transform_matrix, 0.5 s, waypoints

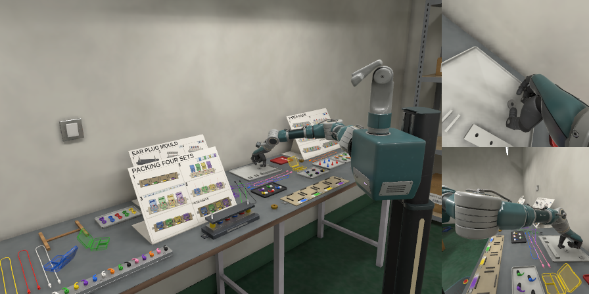R 388 -713 19, 1 0 -100, 60 -80 0, 19, tips 17 23 106, 17 71 107, 6 43 74, -10 40 66, -22 39 60. Base. Camera 612 1103 668, 0 -96 -27, -100 2 -5
matrix: 0.803 0.596 0.007 0.388 0.596 -0.803 0.001 -0.713 0.006 0.003 -1.000 0.019; gripper: 0.019; thumb: 0.017 0.023 0.106; index: 0.017 0.071 0.107; middle: 0.006 0.043 0.074; ring: -0.010 0.040 0.066; little: -0.022 0.039 0.060
base: 0.000 0.000 0.000

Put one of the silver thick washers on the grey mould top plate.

matrix: 0.804 0.594 0.006 0.382 0.594 -0.804 0.002 -0.715 0.006 0.002 -1.000 -0.001; thumb: 0.017 0.023 0.107; index: 0.016 0.071 0.107; middle: 0.007 0.043 0.074; ring: -0.009 0.040 0.066; little: -0.021 0.039 0.060
